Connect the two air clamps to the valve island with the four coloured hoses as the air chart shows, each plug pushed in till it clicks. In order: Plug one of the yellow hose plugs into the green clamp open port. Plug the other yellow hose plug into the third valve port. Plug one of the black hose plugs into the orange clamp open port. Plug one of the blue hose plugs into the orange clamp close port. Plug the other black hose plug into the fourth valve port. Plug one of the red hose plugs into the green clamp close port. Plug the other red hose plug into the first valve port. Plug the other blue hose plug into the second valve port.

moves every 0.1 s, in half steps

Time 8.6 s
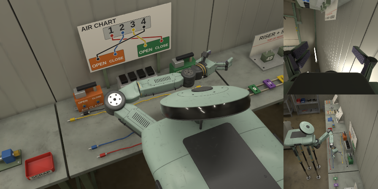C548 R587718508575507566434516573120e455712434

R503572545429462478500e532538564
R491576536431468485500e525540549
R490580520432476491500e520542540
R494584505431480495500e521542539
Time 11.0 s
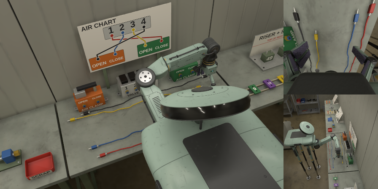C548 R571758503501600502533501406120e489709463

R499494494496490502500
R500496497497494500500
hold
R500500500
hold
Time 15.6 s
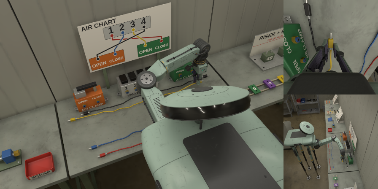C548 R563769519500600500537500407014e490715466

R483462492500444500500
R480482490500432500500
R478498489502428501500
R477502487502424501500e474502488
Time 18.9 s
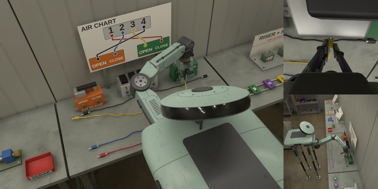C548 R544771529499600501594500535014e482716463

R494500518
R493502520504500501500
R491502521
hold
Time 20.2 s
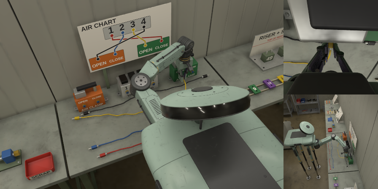C548 R543771530499600503593500535014e483716463

hold
hold
hold
hold
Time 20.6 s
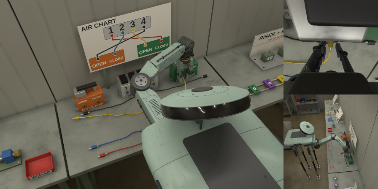C548 R544771530499600503594500535030e483716462

hold
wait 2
R500490497498500499494
R500478493498498499500
R491466486498496499500
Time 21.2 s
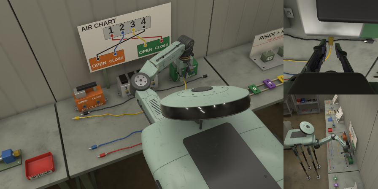C548 R544768529500600502593500536024e482715462

R474462478498494499500
R447464467500486500500
R422472461503480500500e437476444
R399486458504474498500e422480428
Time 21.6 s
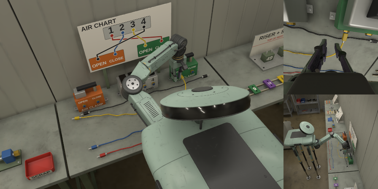C548 R531761522500600504588498547024e473711454

R385496456504472498500e416496421
R378502455506470499500e413522419
R374502454506468499500e417530414
R378502455506470499500e431520410
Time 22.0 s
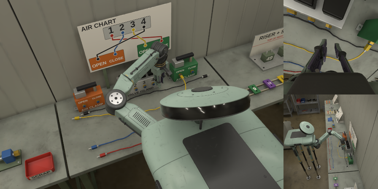C548 R505761512500600508576495565024e455713436

R377502454506470499500e440510404
R378502455506470499500e448510403
R377502454507470498500e457510402
R377502454505470496500e464512402
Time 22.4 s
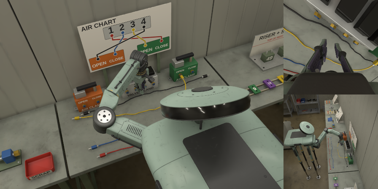C548 R479762502499599514560490580024e444716415

R378502455505470496500e471518410
R377502454507470498500e477518412
R375502453507470498500e483516414
R378502455506470495500e489514422
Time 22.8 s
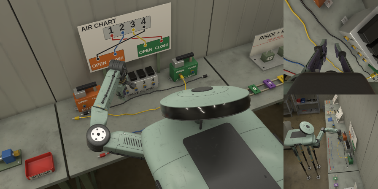C548 R453762492499598518540484590024e439719395

R378502455506470495500
R377502454506470495500
R380502456508470496500e497520448
R378502455508470496500e499514454
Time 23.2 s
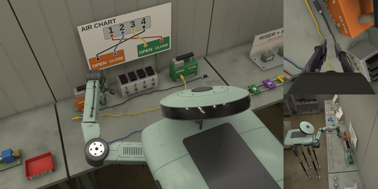C548 R426763482498597524518477596024e437724381

R381502455506470495500e501512463
R383506456506472495500e501512473
R389510458504474495500e499514484
R407514464504478495500e498514493
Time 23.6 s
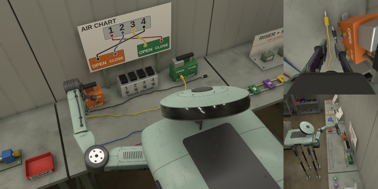C548 R402764472498596527498473596024e438727375

R425514473502480497500e498508499
R449512481501486498500
R470506490500492500500
R485504496
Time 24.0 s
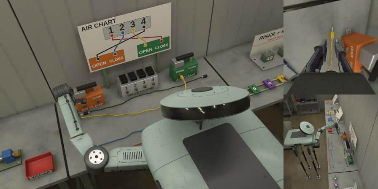C548 R393766468498596527489472596024e437729375

hold
hold
hold
R498508506
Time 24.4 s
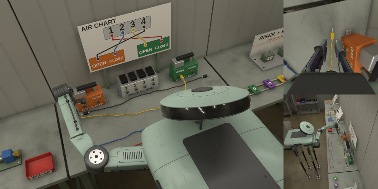C548 R392766469497596527489473596024e437729375

R494518511
R494534515
R494544518
R495546516
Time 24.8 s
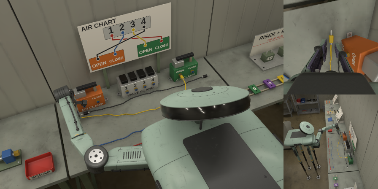C548 R391774472497596527489473596024e436733378

R499544514e497520508
R500534510e500512500
R501522506502500501476
R499510502
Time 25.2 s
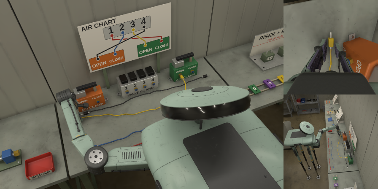C548 R391781474497596528489472595022e436736379

hold
R500500500
hold
hold
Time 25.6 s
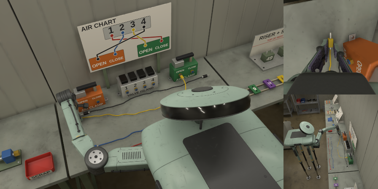C548 R391781474497596528489472595015e436736379

hold
hold
R501490496497500500500
R503478490496502499500
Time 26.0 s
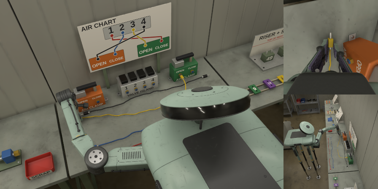C548 R391779473497596527489473596015e436736379

R506456482494506501500
R512442474492512501500
R531438479488518503500e508456493
R555446487488524503500e508456493
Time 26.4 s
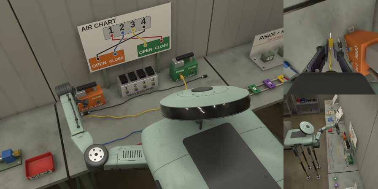C548 R396768469497598521500479598015e437729378

R585462504489532504500e506468495
R607480518491540506500e504482498
R624492529492544507500e501488508
R627498531492544504500e501490516
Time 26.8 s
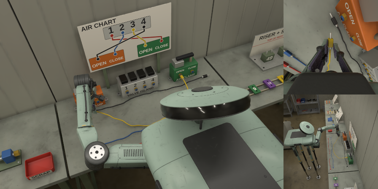C548 R419764473497599515529486595015e438724377

R630502534492546504500e500490530
R636500536492548504500e500490540
R633500536493548502500e499492547
R630500534493546502500e502488557
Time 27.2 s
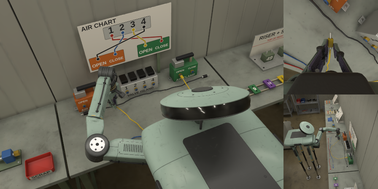C548 R446764480498599510559493580015e438721385

R632500535493546502500e505486566
R635500534493548502500e508488576
R633498533493548502500e511492584
R629500535494546501500e518490589
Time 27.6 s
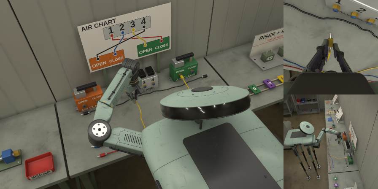C548 R475764488498600506584498555014e439719401

R614506539494540501500e522494590
R590516541496534499500e524500584
R558522546497524498500
R528526549498514499500
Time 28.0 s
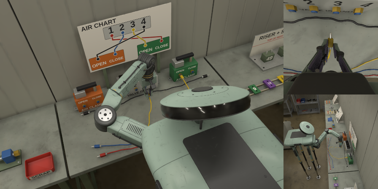C548 R491767497499600502594500535014e444718419

R506522545500506500500
R494518538
R491508526
R494502515
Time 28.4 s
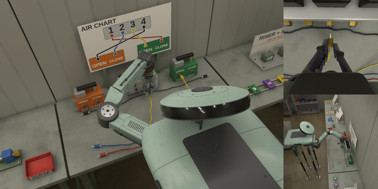C548 R491770504499600502594500534014e446721425

R497498508
hold
R499500502
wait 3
R500500503
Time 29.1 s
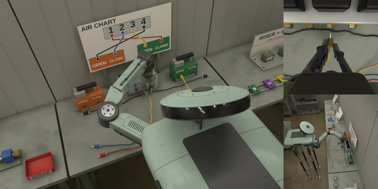C548 R490770505499600503594500534014e447721426

R500500507
R497500510500498500500
R497500510
R497500510
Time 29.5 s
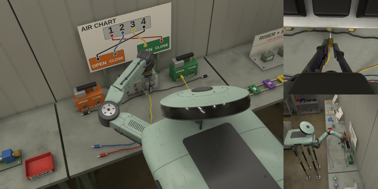C548 R490770507499600502594500534014e447721427

R496500512
R496500512
R496500512
R496500512
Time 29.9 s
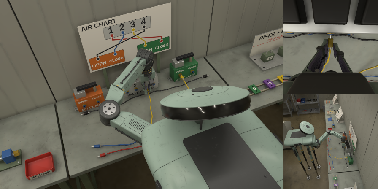C548 R489770509499600502594500534014e448721429

R495500516e505494506
R495500514
R495500516
R494500518
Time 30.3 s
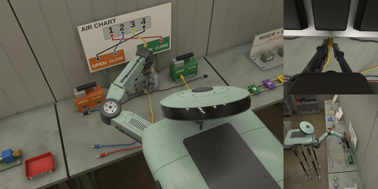C548 R489770510499600501594500534014e449721430

R493502520
R495502516
R495502514
hold
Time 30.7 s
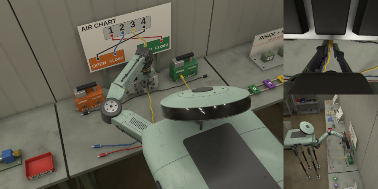C548 R488770511499600500594500534014e449721431

hold
R497502508
R499502504
R500502500
R501502498
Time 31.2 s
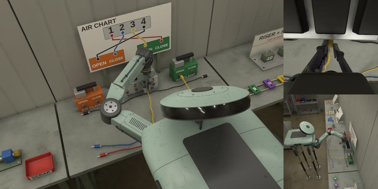C548 R488770511499600502594500535014e449721430

hold
hold
hold
R501500498500500500515
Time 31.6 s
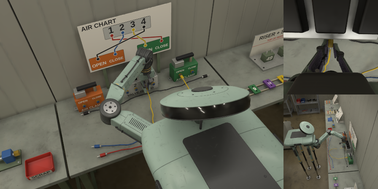C548 R489770511499600503594500535015e449721430

hold
hold
hold
hold
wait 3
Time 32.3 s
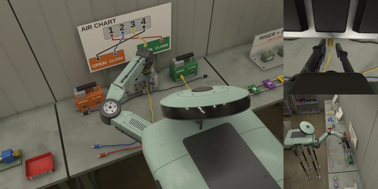C548 R489770511499600503594500535030e449721430

R500490497498500499490
R499480492498498499500
R485470484498490499500
R465466476498480499500e492478471
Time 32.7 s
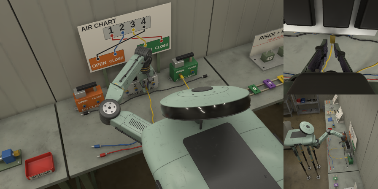C548 R487765509500600502592500539020e448720428

R435472470498462499500e484478452
R408480465501448498500e477484437
R385492466503438500500e473494429
R377500464503432500500e476498429
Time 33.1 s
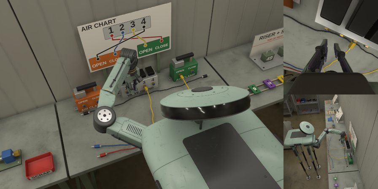C548 R466762501500600503570498571020e444716416

R369504464503428500500e481500433
R366504461503428500500e484502435
R372502463504430498500e488502446
R369504464504428498500e491502453
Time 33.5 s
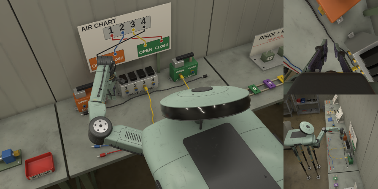C548 R438762493499600505523495597020e440717402

R377508464503432500500e493504462
R387512467503438500500e495506474
R402516473503446500500e496508482
R421516478503456500500e496506492
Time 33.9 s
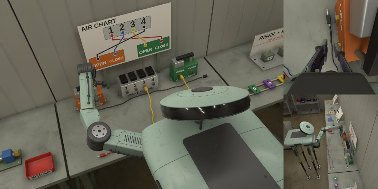C548 R415765486499600506479494598020e439718396

R444512485500470500500
R467510490500482500500
R487506498
hold
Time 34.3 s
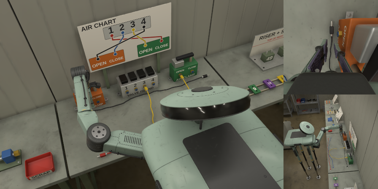C548 R409767484498600506468493595020e439719396

hold
hold
R502508501503500502500
R502520501506500502500
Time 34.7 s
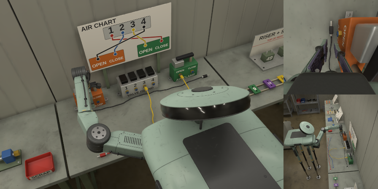C548 R409768484497600508468492595020e439720395

R500536503506500502500
R499546504506502502500
R499548504
R499544504503500500500e496518495
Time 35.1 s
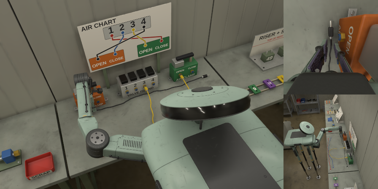C548 R409777485496599511469488594020e437725392

R499534504
R499522502500500500480
R499510502
hold
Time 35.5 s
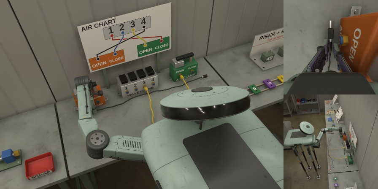C548 R409781486496599511469488594009e437727393

R500500500
hold
hold
hold
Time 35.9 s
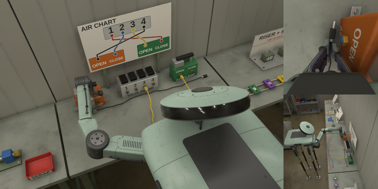C548 R409781486496599511469488594005e437727393

hold
hold
hold
R503500492497500500500
R506500482494500498500
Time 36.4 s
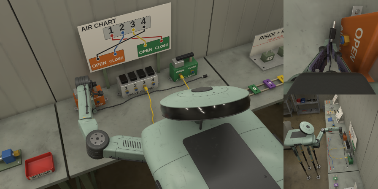C548 R409781485496599510469489595005e437727392

R510500470488500496500
R511502463486500495500
R510502467488500496500
R507502475490500497524
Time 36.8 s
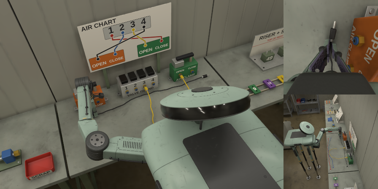C548 R411782478499600502469498595006e437726390

R506500489494500498500
hold
hold
hold
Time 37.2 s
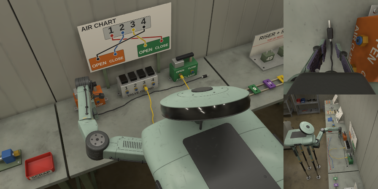C548 R412782477500600500469500595030e437726390

hold
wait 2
R492500497500498500500
R486500495500496500500
R476502492500492500500e500496500
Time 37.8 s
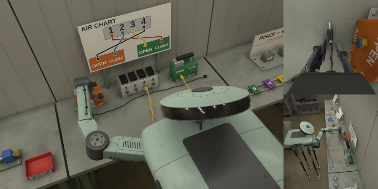C548 R410782477500600500468500595029e437726390

R470502490500492500494e500496500
R474500491500492500500e500498500
R482500494500494500471
R490500497
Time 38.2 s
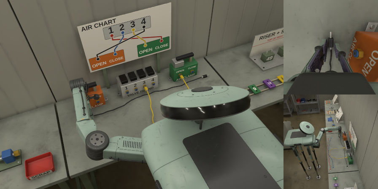C548 R405782475500600500462500593019e437725390

hold
hold
hold
hold
